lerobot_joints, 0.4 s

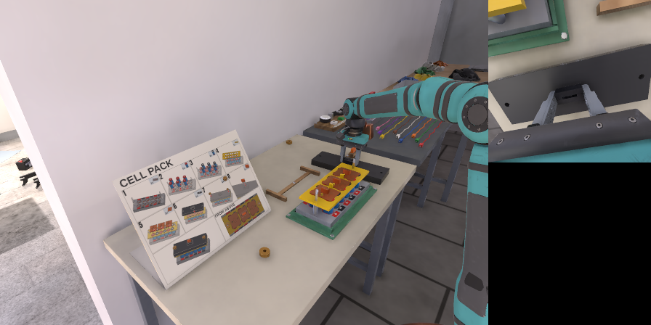R joints 30 11 99 1 70 49, 660 -340 41, 0 1 -100, 98 20 0, 48. Base. Camera 93 638 605, 71 -53 -46, -62 -78 -5
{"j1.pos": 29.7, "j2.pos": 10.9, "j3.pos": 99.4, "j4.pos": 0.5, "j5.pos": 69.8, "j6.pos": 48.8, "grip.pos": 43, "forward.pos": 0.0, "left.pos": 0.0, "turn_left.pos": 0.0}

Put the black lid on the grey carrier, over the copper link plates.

{"j1.pos": 29.7, "j2.pos": 9.7, "j3.pos": 96.7, "j4.pos": 0.7, "j5.pos": 73.7, "j6.pos": 42.3, "grip.pos": 34, "forward.pos": 0.2, "left.pos": -0.2, "turn_left.pos": 0.0}
